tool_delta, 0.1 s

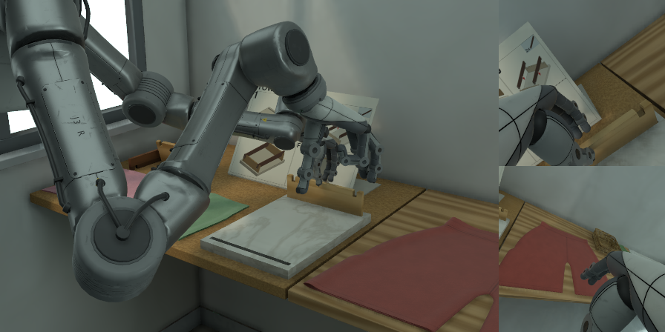R 127 349 934, 0 100 0, 91 0 40, 104, tips 9 -10 133, 26 112 135, 7 113 135, -11 44 72. L 181 573 1537, 2 100 0, -63 2 -77, 22, tips 15 -31 134, 26 -70 135, 7 -69 135, -11 -44 70. Base. Camera 672, -1 33 94, 100 2 0

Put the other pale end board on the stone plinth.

R500500500500500500500t500500500i500500500r500500500 L465497473500500500502t500501500i500500500m499499500r500501501 B500500500
